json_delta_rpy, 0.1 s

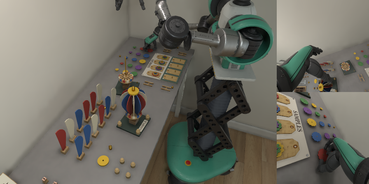R 426 -487 6, 0 0 -100, 87 49 0, 25, tips 16 19 107, 16 74 108, 6 44 74, -10 40 66, -21 39 59. L 499 -15 542, 0 0 -100, -100 0 0, 96, tips 15 12 123, 21 -106 124, 4 -106 125, -13 -107 122, -28 -104 102. Base. Camera 343 1046 975, 8 -73 -68, -99 -12 0

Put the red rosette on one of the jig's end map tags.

{"right": {"grip": 0.11, "thumb": {"thumb_x": -0.2, "thumb_y": 1.9, "thumb_z": -0.7}, "index": {"index_x": 0.0, "index_y": -2.2, "index_z": -0.7}, "middle": {"middle_x": 0.0, "middle_y": 0.0, "middle_z": -1.1}, "little": {"little_x": 0.5, "little_y": 0.1, "little_z": -1.0}}}
